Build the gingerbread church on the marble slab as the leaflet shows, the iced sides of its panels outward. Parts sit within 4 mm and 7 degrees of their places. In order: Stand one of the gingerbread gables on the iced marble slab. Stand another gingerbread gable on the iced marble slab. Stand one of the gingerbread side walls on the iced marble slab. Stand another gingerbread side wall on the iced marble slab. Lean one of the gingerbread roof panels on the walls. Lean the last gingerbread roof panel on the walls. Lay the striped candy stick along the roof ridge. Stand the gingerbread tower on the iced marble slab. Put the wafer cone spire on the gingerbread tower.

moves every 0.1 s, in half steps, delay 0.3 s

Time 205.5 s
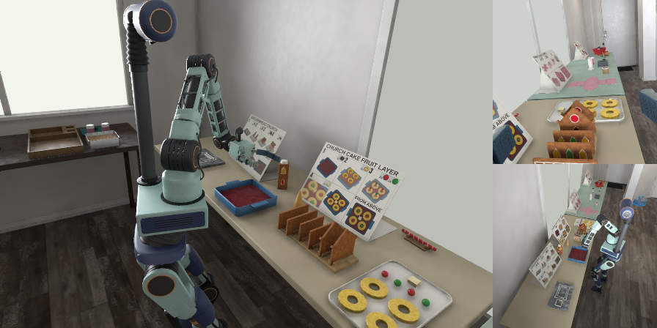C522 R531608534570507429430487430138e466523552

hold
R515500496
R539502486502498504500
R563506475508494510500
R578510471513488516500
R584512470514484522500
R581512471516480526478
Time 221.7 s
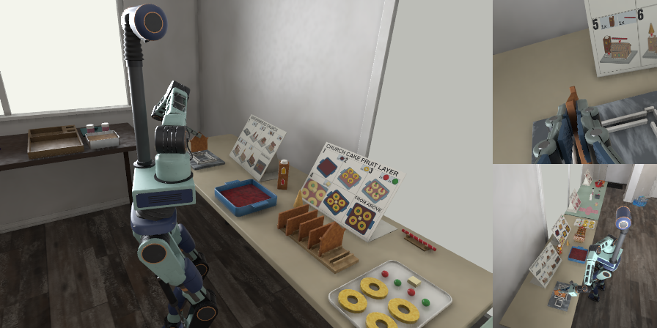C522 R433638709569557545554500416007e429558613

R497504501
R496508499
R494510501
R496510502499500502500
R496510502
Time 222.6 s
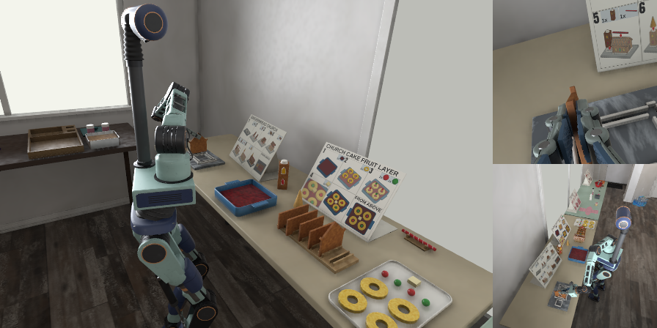C522 R432640709568558544554500416007e428560613

R500512500
R500512500
R500510500
R500510500
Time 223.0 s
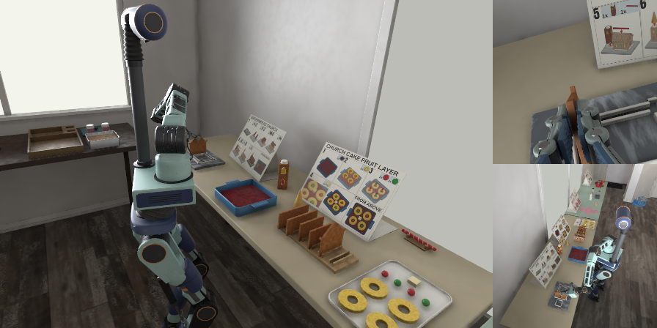C522 R431643709568559544554500416007e428563614

R500506500
hold
hold
R500502500499500502517
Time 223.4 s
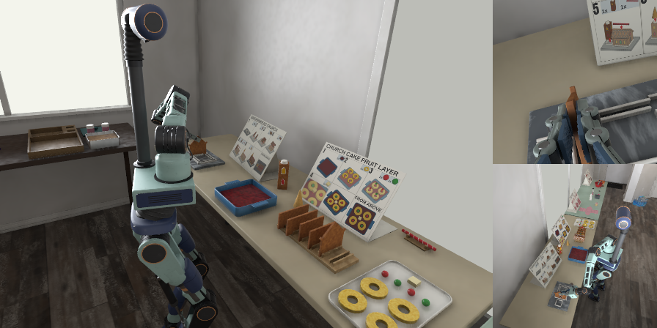C522 R431645710568558544554500416007e428564614

hold
hold
hold
hold
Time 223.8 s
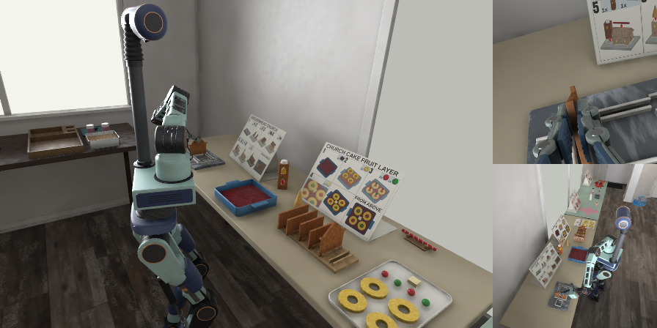C522 R431645710568559544554500416015e428564614

hold
R495478497
R488454492
R486440488
R494442484
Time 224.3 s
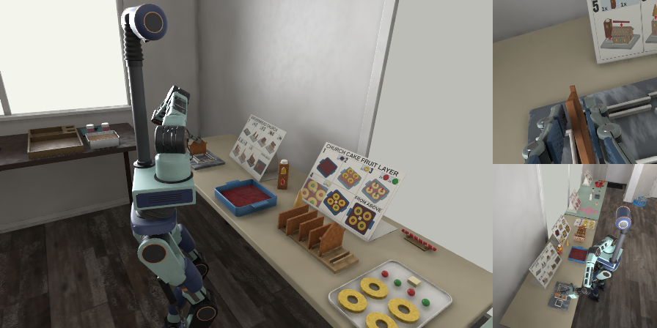C522 R431645709568559544554500416024e428563614

R522446471
R551452455
R575466444e563426468
R587480441497502501503e568432464
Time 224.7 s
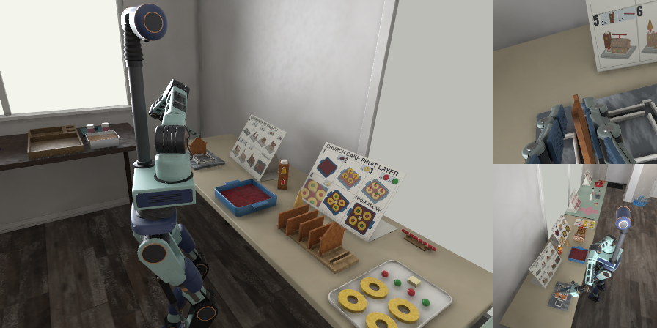C522 R429633706567559545555500416024e431551610

R591490439e563440461
R590494440498502503500
R590498440
R591498441
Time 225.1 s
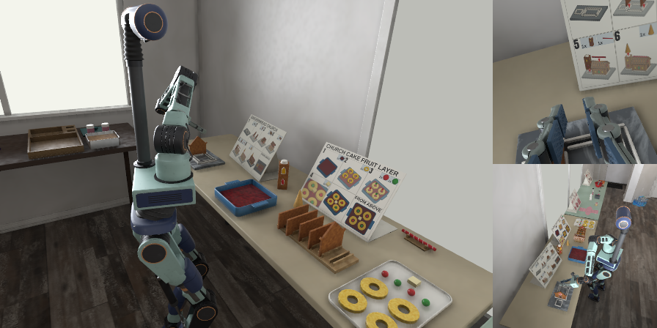C522 R446626694567559544555500416026e445536602

R591500439496500502500
R589500437496500502503
R590502436496502502500
R589502437496502502500
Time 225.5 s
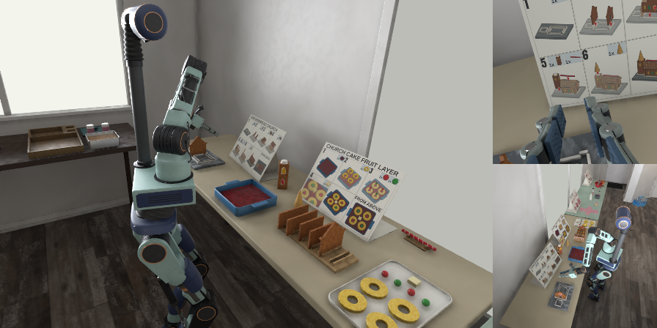C522 R466625682567560544555501416027e455525592

R587502436498502503500
R586500435497502505500e535470446
R584500434497500505500
R584502431497500505500
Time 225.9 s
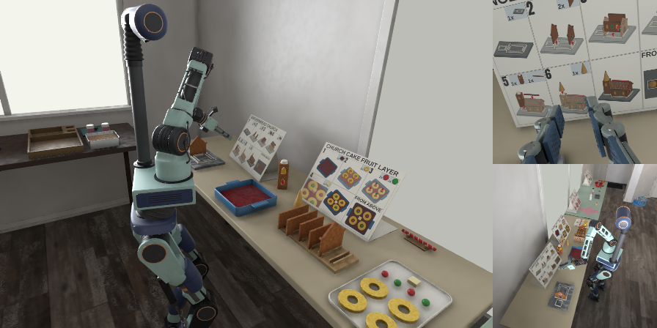C522 R486626668566562543555500416030e462517581

R580502429495500504500
R581502427495500504500
R579502423497502505500
R575502423495502507500
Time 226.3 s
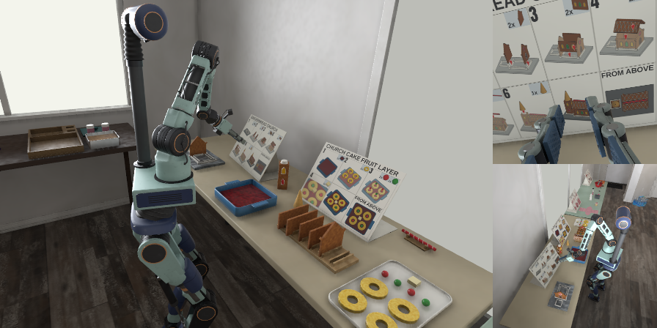C522 R504626654563565542555500416030e468511569

R573502422495500507500
R574502417495500507500
R568502416494500508500
R564500413494502508500
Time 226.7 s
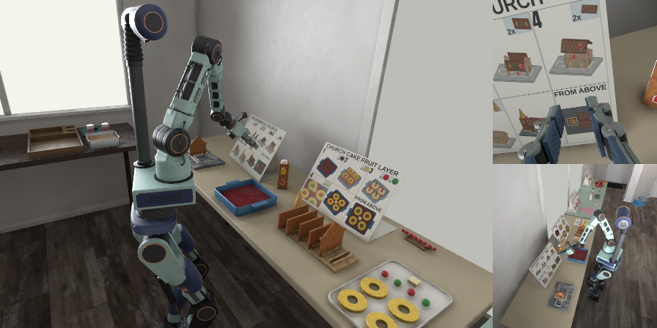C522 R521626638561569540555500416030e470507557

R561502411494502508500
R560502410493500510500
R559502407493500510500
R553502408493500510500
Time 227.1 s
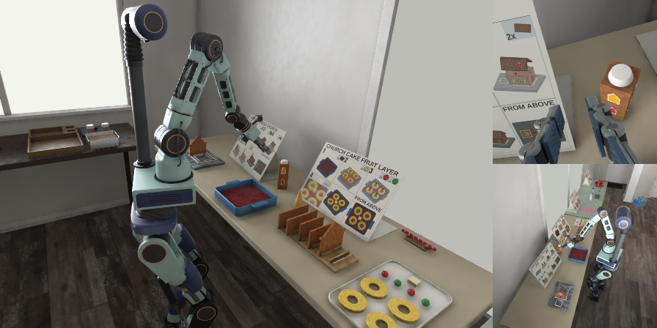C522 R536627619557574537555500416030e471504547

R552502403492500509500
R550502403493500510500
R546502401492502512500
R543504399491502513500
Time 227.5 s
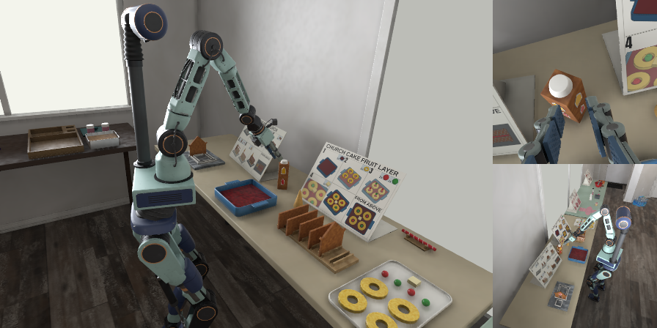C522 R549627599551580533555500417030e472503539

R541502402492500512500
R541504397491500513500
R540504396491502513500
R536502401489502512500
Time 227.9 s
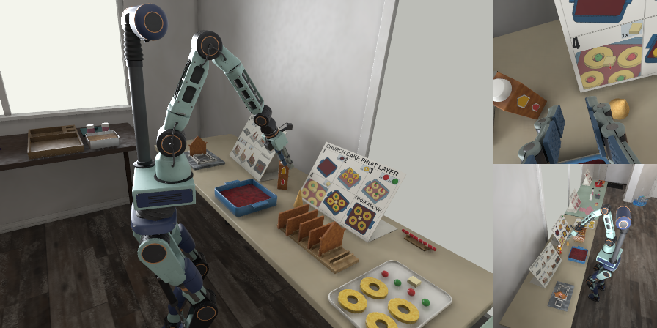C522 R559627578544585529555500416030e474503535

R537502397488500514500
R535502396490500515500e537520506
R533504396490502515500e540524513
R534502397490500515500e546528515
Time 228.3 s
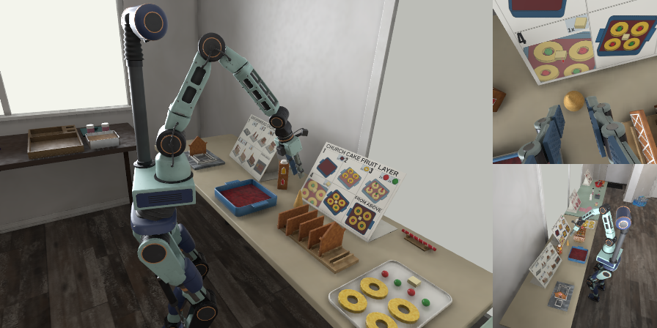C522 R568628556535591523555500417030e480505534

R533502396490500515500e551532513
R531502398488500514500e554538510
R531502395487502515500e558546508
R530502397489502516500e563552507
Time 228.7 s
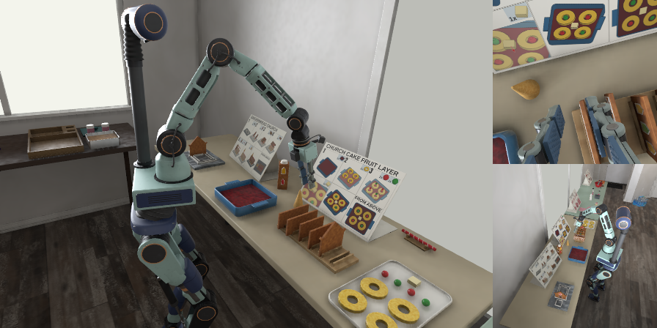C522 R576628533524596516555500417030e490512536

R530502397490500515500e564558498
R528504396488500514500e564564488
R526506399488500514500e561566479
R524506405491500513500e553562466
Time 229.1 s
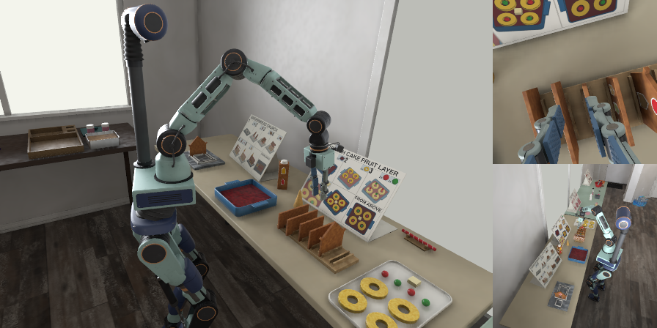C522 R583628510512599508555500416030e504523537

R519506423494500508500e539550464
R514508444495502504500e524538475
R508504474e511520491
R503502492e504506501
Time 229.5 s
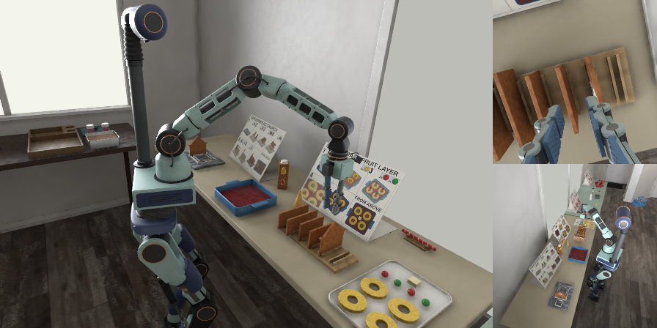C522 R589630489502600501555500417030e515536530

hold
hold
hold
hold
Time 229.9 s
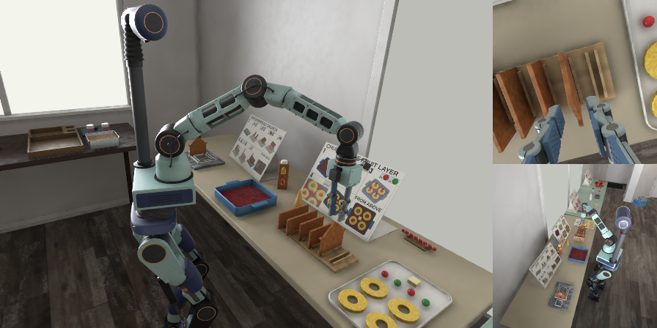C522 R590630484501600500555499416030e517539529

hold
R501498503
hold
R500500500
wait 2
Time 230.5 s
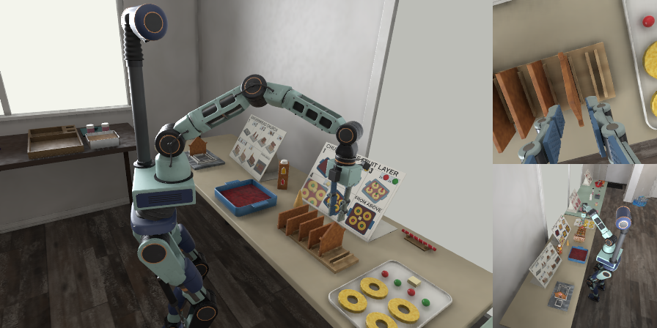C522 R590630484501600499555499416030e517539529

R502520504502498501500
R505542506
R505554506502498501500
R502552504501498498490
R500544500501500498500
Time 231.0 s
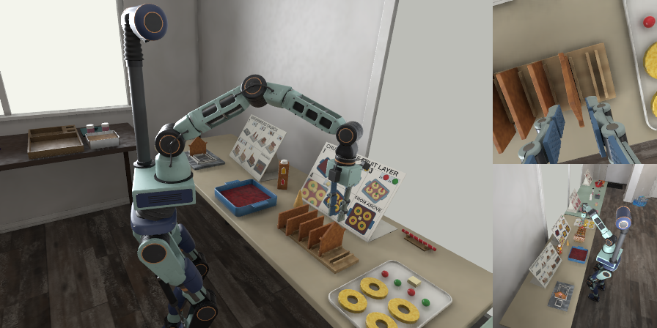C522 R590633485500600500555500417030e518541529

R500532500
R502518501
hold
hold
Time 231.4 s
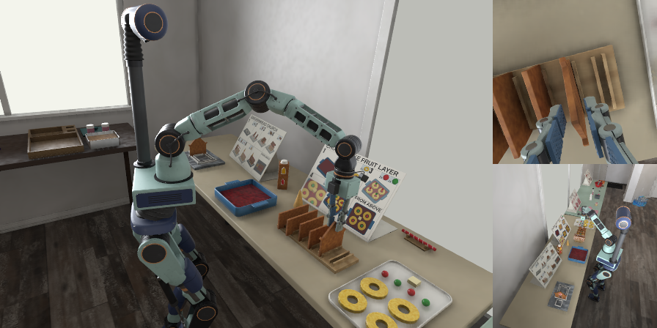C522 R591644485501600501556501417020e520545528

R500500500500500500480
R500500500
hold
hold
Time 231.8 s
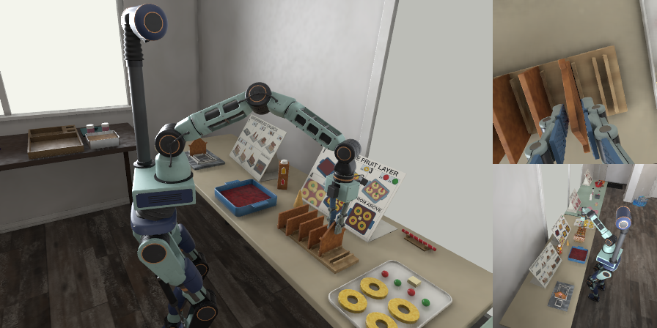C522 R591645486501600501556500417020e521545529

hold
hold
hold
hold
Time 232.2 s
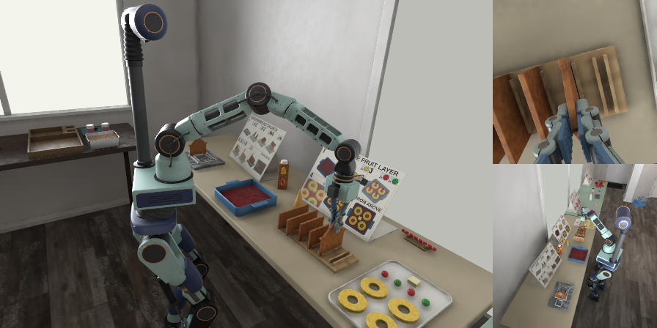C522 R591645486501600501556500417007e521546529

R500476500
R500450500500498500500
R501426506502490497500
R504414515503480495500
R505414535506472495500
R505422559506468495500
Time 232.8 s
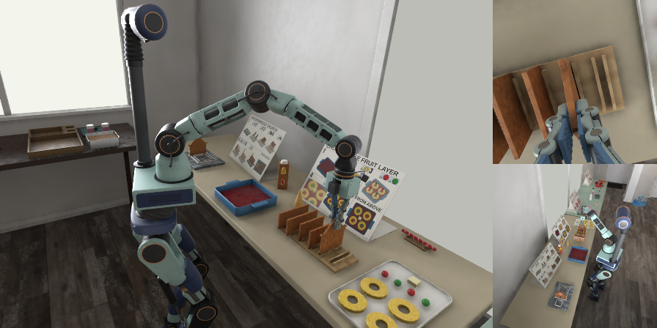C522 R591638486501600501557500418007e518541529

R499442579507466493500
R491462594509464494500
R482480597509464494500
R475490600509464497500
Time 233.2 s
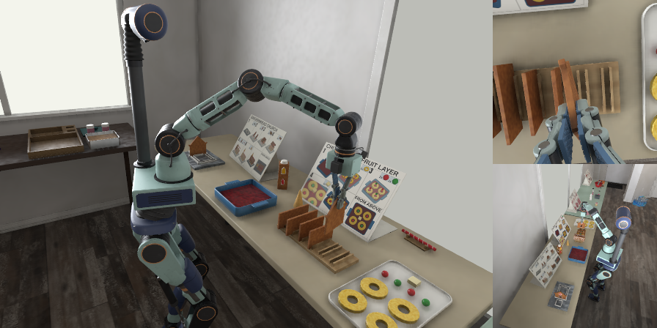C522 R592620495506600506573500432007e511531532

R468496597509464497500
R463500596509464497500
R460500594509464497500
R455500593508464498500
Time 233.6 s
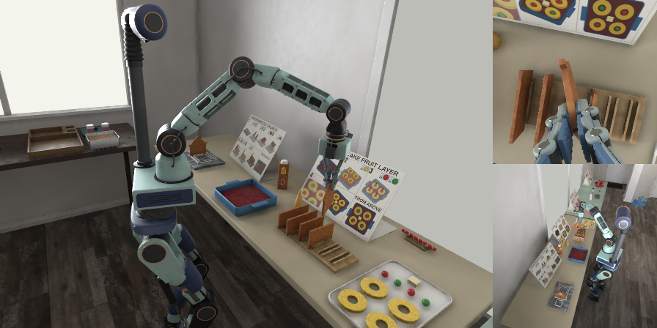C522 R587616516507599514589500454007e502522538

R451502593508464498500
R449502591507464500500
R448502590509464501500
R449502589509464501500
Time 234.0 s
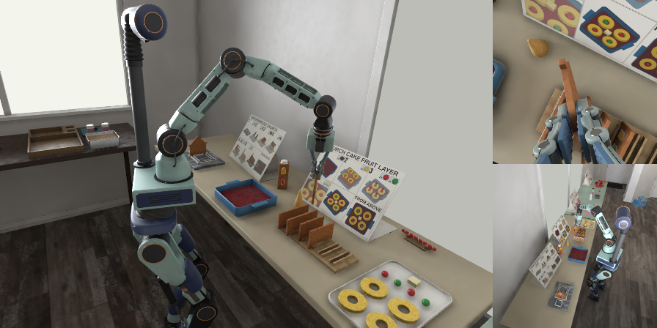C522 R577617537505598521598499480007e494515542

R444504588506464502500
R442504588506464502500
R442504588505464503500
R441504586503464502500
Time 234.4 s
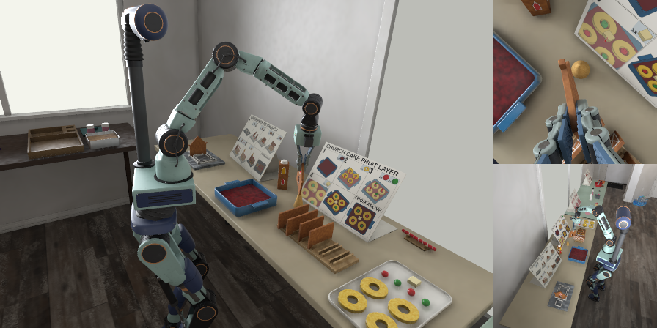C522 R566617557499596527600499508007e487511545

R440504587503464502500
R437504588503462502500
R437506585502462501500
R438506583500464500500
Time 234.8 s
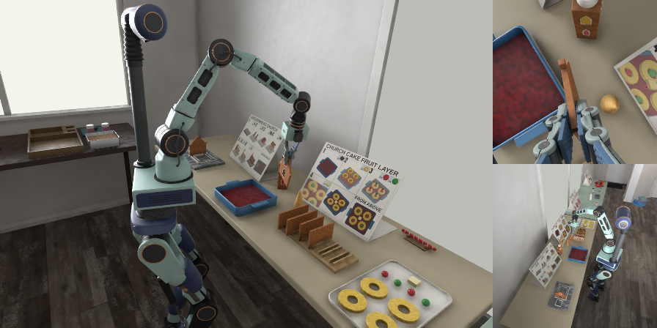C522 R552618576490595528594500534007e482509549

R436506582500464500500
R436506582500464500500
R434506581500464500500
R434506581500464500500
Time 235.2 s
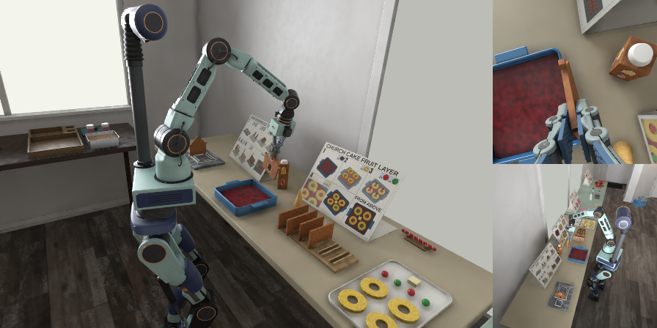C522 R538620594482595524580500559007e478509554

R432506582499462497500
R433506580498464496500e474508545
R433506580498464496500e461512560
R432508577498464496500e453516565
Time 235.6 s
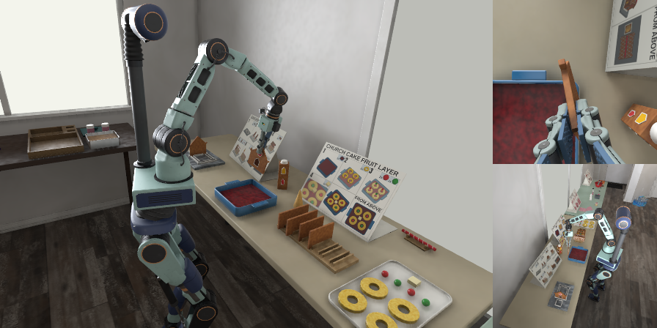C522 R523621612477596518561500579007e475510560

R431508576499464494500e448516561
R429506575500464493500e445518559
R429506575498464492500e444520556
R430508573498464492500e441526554
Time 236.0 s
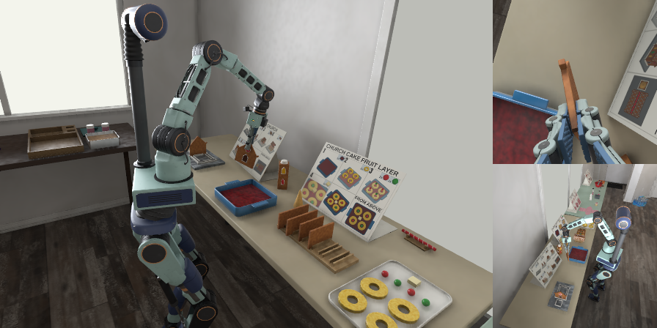C522 R508623629476597509537500593007e465513574

R429510572498464492500e440528551
R427510571500466493500e439530546
R427510571501466491500e443530541
R430512571502464489500e442532538
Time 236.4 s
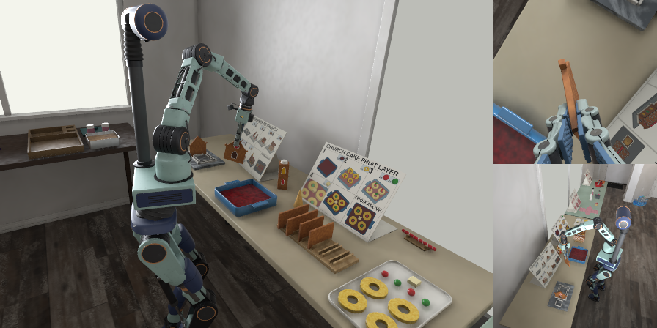C522 R492625645481598502510500600007e452518585

R428514569502464489500e445532535
R426514568502466489500e443536534
R426516568504466491500e448538530
R425522567504464491500
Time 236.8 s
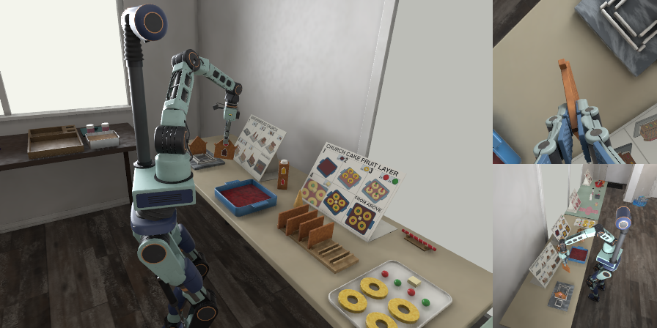C522 R476627660488599498483500598007e440525594

R427528564504466491500e455542527
R433532558506472492500e453546526
R451536544506480495500
R471534524504488498500
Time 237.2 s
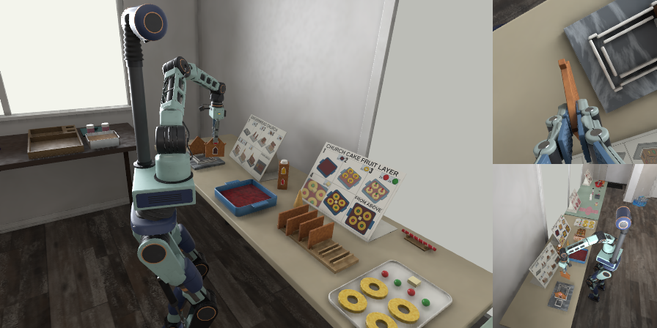C522 R459631675496600497458501591007e429535601

R488520511503494499500
hold
hold
R501500498
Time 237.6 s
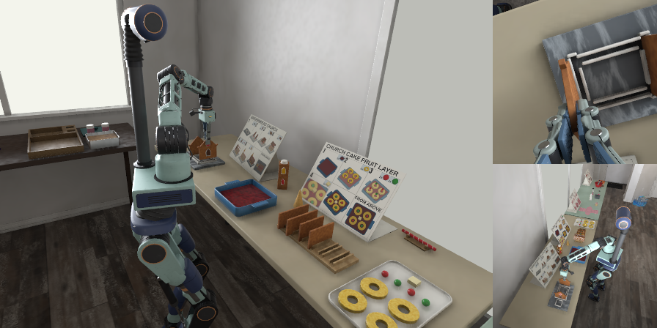C522 R450639683500600500446500584007e424541604

hold
hold
R500502500
R498506503499500502500
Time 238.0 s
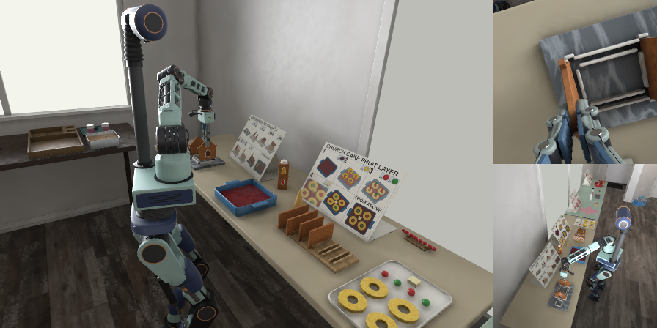C522 R449639683500600501446500584007e424540604

R497508505499498502500
R497510505
R497508505
R499510502
R500510500
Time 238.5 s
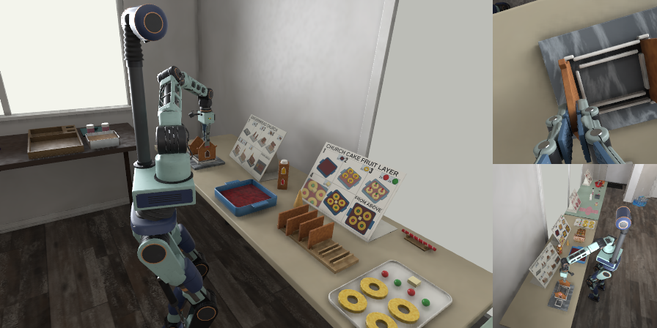C522 R449641683499600500445500583007e424542605

R500512500
R500510500
R500512500
R500510500
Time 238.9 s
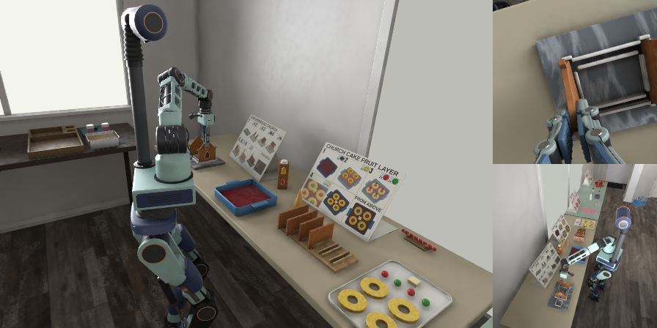C522 R449643684499600500445500583007e424543605

R500506500
hold
hold
R500504500499500502517
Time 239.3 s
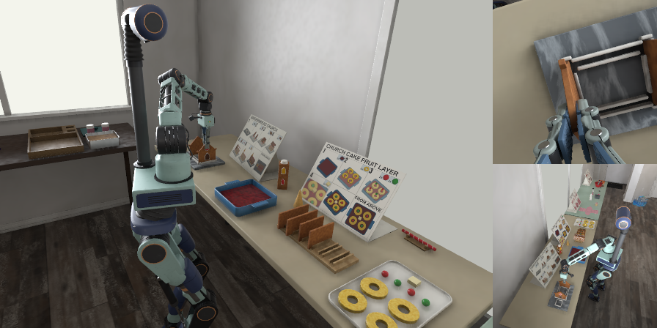C522 R449645684499600500445500583007e424544606

hold
R500500500500500500500
R500498500
hold
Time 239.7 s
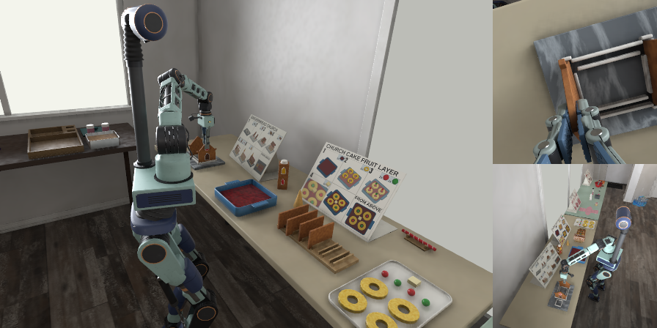C522 R449645684499600500445500583015e425544606

hold
R500476500
R500452500
R503440499
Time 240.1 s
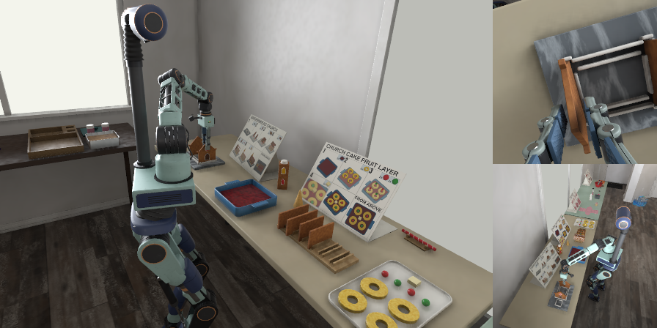C522 R449645684499600500445500583024e425544606

R515444496502504501500
R547450488503514502500
R578458478507524505500
R593468471509530508500
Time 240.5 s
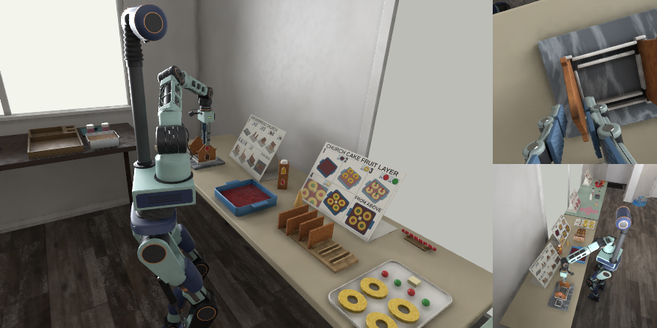C522 R449635684499600501445499584024e425539603

R594474465509534508503
R593476464510534507500
R592478461511536505500
R590482457510536507500e530472477
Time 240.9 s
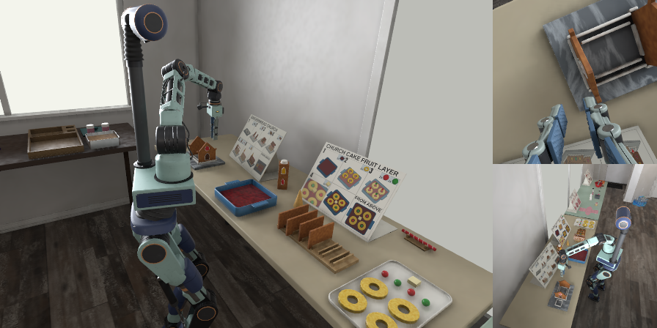C522 R466627679495600506462492592024e434531598

R589484455510534507500e532476478
R588486454510534507500e533476477
R590486447512536508503e534476475
R585488444512534508500e534478475
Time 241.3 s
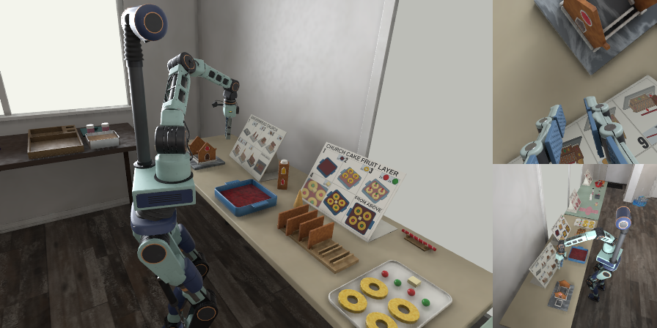C522 R486622671493598516488483598027e441524593

R581490442510534507500e534480472
R579492438510536507500
R577494434510536507500
R576494431510534507500
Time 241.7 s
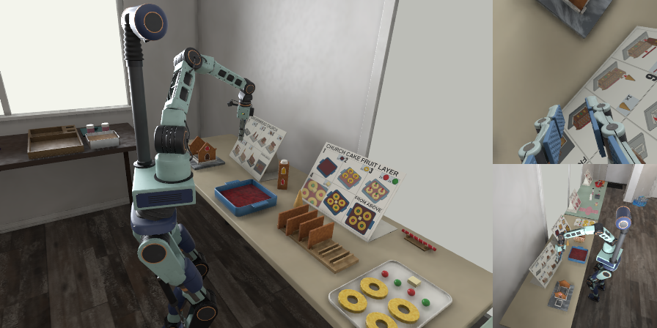C522 R505620659492596526515475596030e449520588

R573498429510534507500
R571500428510536507500
R569500424511536505500e528490478
R563500422511534505500
